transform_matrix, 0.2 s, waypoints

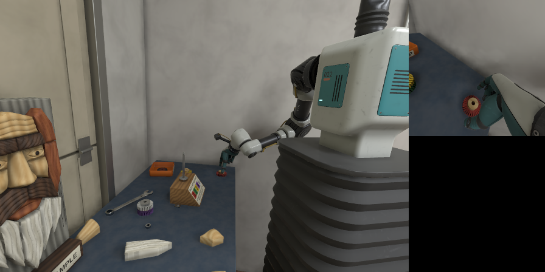R 232 -467 884, 25 -3 -97, -12 -99 0, 51, tips 15 2 124, 15 92 126, 6 44 74, -10 40 66, -22 39 60. Base. Camera 494 480 1275, -17 -96 -23, -99 16 4
matrix: 0.961 -0.122 0.247 0.232 -0.117 -0.993 -0.033 -0.467 0.249 0.003 -0.968 0.884; gripper: 0.051; thumb: 0.015 0.002 0.124; index: 0.015 0.092 0.126; middle: 0.006 0.044 0.074; ring: -0.010 0.040 0.066; little: -0.022 0.039 0.060
base: 0.000 0.000 0.000

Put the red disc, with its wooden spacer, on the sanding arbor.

matrix: 0.961 -0.122 0.248 0.232 -0.117 -0.993 -0.033 -0.467 0.250 0.003 -0.968 0.876; gripper: 0.045; thumb: 0.015 0.006 0.124; index: 0.015 0.087 0.126; middle: 0.006 0.044 0.073; ring: -0.010 0.040 0.065; little: -0.021 0.039 0.060
